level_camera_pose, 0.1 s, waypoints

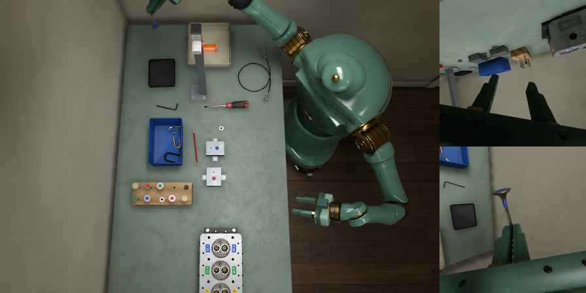R -221 941 690, -62 75 -23, -73 -66 -19, 4. L 292 1266 84, -88 44 17, -37 -42 -83, 45. Base. Camera 1447, 0 97 24, 100 0 0
R445735422438575477427434481004 L573816271412544517463458417045 B500500500

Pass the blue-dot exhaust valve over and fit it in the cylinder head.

R453724409439576477427435481000 L570816274412543521458449425045
